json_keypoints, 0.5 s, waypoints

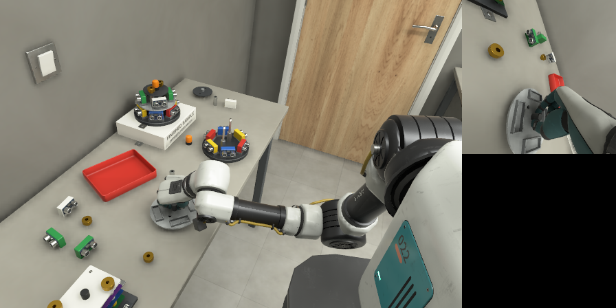R 431 -405 33, 3 -43 -90, 100 7 0, 1, tips 15 36 124, 16 62 125, 7 43 69, -10 40 61, -21 40 55. Base. Camera 252 210 737, 5 -78 -63, -99 -12 7
{"arm": {"points": [427.1, -353.7, 141.0, 419.9, -405.5, 32.5, 441.2, -404.0, 32.5], "thumb": [15.3, 36.3, 124.2], "index": [16.1, 62.0, 125.1], "middle": [6.7, 43.5, 68.8], "ring": [-9.7, 40.2, 61.0], "little": [-20.6, 39.8, 54.7]}, "base": [0.0, 0.0, 0.000]}

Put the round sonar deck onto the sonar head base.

{"arm": {"points": [432.0, -324.8, 237.0, 425.4, -376.5, 128.4, 445.4, -375.1, 128.4], "thumb": [16.2, 46.8, 121.1], "index": [17.0, 51.9, 122.0], "middle": [6.8, 43.5, 64.0], "ring": [-9.7, 40.2, 58.0], "little": [-21.0, 40.6, 51.6]}}
